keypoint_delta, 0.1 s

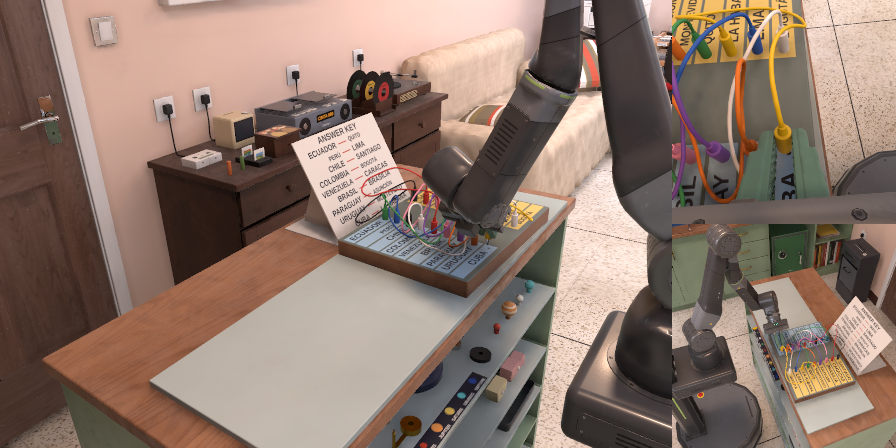R 267 474 957, 43 70 56, 79 0 -61, 12. Base. Camera 562, -2 43 90, 100 4 0

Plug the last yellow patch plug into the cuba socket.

R499501499511498494492498508 B500500500
